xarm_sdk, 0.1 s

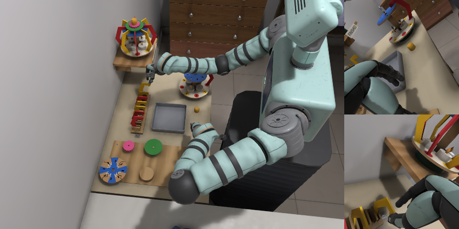R 570 -124 171, 20 16 -96, 63 -78 0, 6, tips 12 26 105, 13 53 106, 5 36 62. L 290 77 90, 0 0 -100, -50 87 0, 65, tips 13 0 105, 18 -78 106, 4 -78 105. Base. Camera 243 674 1082, 15 -56 -81, -97 -25 0
right.set_servo_cartesian([569.9, -124.3, 171.0, 180.0, -15.2, 38.9])
right.set_gripper_position(65)
right.move_thumb(12.3, 26.1, 104.8)
right.move_index(13.0, 53.3, 105.9)
right.move_middle(5.4, 36.4, 61.9)
left.set_servo_cartesian([289.9, 77.1, 90.4, -179.9, -0.1, -149.9])
left.set_gripper_position(687)
left.move_thumb(12.8, -0.3, 104.7)
left.move_index(17.7, -77.9, 105.6)
left.move_middle(3.6, -78.0, 105.3)
base.move(0.0, 0.0, 0.0)

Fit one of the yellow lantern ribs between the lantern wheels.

right.set_servo_cartesian([598.0, -130.7, 153.3, 179.9, -15.1, 21.4])
right.set_gripper_position(61)
right.move_thumb(12.3, 26.2, 104.8)
right.move_index(12.7, 53.5, 105.9)
right.move_middle(5.4, 36.4, 61.7)
left.set_servo_cartesian([289.7, 77.0, 90.4, -179.9, -0.2, -149.9])
left.set_gripper_position(686)
left.move_thumb(12.9, -0.4, 105.2)
left.move_index(17.8, -77.8, 105.7)
base.move(-0.1, -0.1, 0.0)
